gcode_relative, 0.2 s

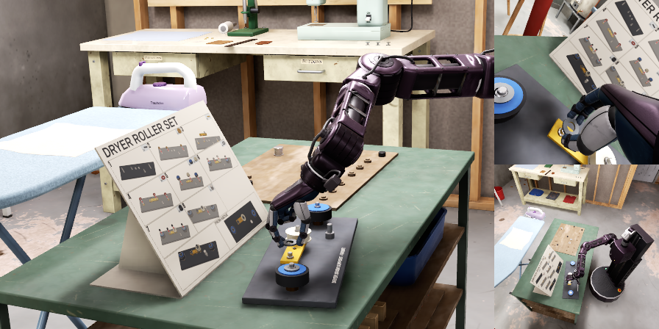R 620 30 67, 0 0 -100, 91 -42 0, 21, tips 13 20 104, 21 53 106, 5 54 105, -8 35 51, -18 34 46. Base. Camera 984 1396 609, -20 -94 -27, -97 22 -5

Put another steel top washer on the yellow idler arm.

G91 G1 X0.2 Y-1.5 Z-9.1 A0.0 B0.0 C0.0 S6.1
